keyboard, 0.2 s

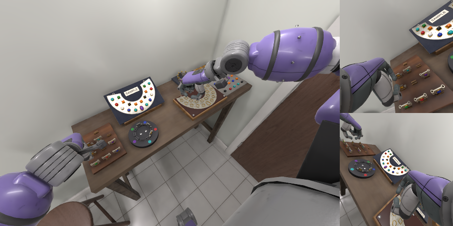R 79 381 380, 0 100 0, -86 0 51, 4, tips 17 33 106, 18 61 108, 6 43 74, -10 40 66. L -298 462 184, -5 100 5, 66 7 -74, 4, tips 18 -33 107, 18 -61 108, 6 -43 74, -10 -40 66. Base. Head -34 52. Camera 507, 0 79 62, 100 0 0

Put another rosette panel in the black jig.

R> d1 x1
